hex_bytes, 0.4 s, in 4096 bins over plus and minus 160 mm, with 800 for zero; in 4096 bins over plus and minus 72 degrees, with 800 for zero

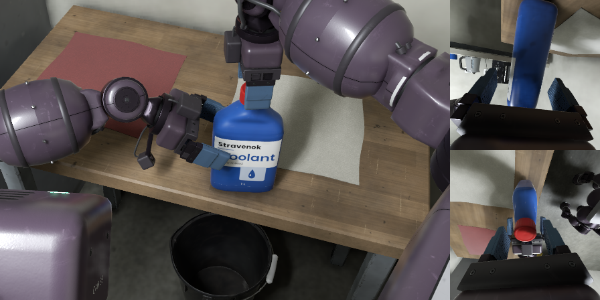R 73 527 624, 1 100 1, 11 1 -99, 62. L 26 643 624, 91 41 -3, 3 0 100, 94. Camera 1519, 4 73 68, 100 -5 0

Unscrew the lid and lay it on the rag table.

7F97FF8698008028835727B48008A8800800800262
